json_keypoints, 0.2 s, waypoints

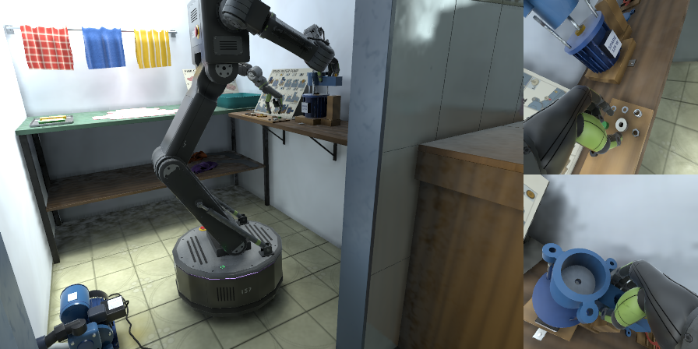R 543 43 972, 0 6 -100, 99 16 1, 34, tips 15 22 124, 21 70 125, 4 71 125, -13 70 122, -28 70 110. L 373 257 811, 0 1 -100, -85 52 1, 20, tips 15 -22 124, 16 -71 126, 6 -44 74, -10 -41 66, -21 -39 60. Base. Camera -329 -1296 1027, 35 88 -32, 93 -38 -3
{"right": {"points": [543.1, 36.0, 1092.0, 516.4, 38.9, 971.9, 569.6, 47.7, 972.5], "thumb": [14.8, 21.6, 124.4], "index": [20.9, 70.4, 125.5], "middle": [4.0, 70.6, 125.2], "ring": [-12.7, 70.4, 121.8], "little": [-27.9, 69.7, 109.5]}, "left": {"points": [372.4, 255.2, 931.0, 355.6, 267.0, 811.1, 389.5, 246.2, 810.9], "thumb": [14.9, -22.4, 124.2], "index": [15.6, -70.7, 125.8], "middle": [6.3, -43.7, 74.1], "ring": [-9.5, -40.7, 65.9], "little": [-20.9, -39.0, 59.6]}, "base": [0.0, 0.0, 0.000]}

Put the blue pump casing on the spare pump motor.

{"right": {"points": [542.4, 35.9, 1085.7, 523.1, 40.3, 965.8, 561.5, 46.7, 966.2], "thumb": [13.9, 56.7, 111.4], "index": [20.0, 51.0, 120.2], "middle": [4.1, 60.5, 122.3], "ring": [-12.4, 65.7, 120.9], "little": [-27.2, 67.1, 109.3]}, "left": {"points": [372.2, 255.1, 931.1, 355.4, 267.0, 811.2, 389.4, 246.1, 811.0], "thumb": [15.1, -22.2, 124.5], "index": [15.5, -70.8, 125.8], "middle": [6.5, -43.7, 74.5], "ring": [-9.5, -40.7, 65.7], "little": [-21.6, -38.9, 59.6]}, "base": [0.0, -0.1, 0.000]}
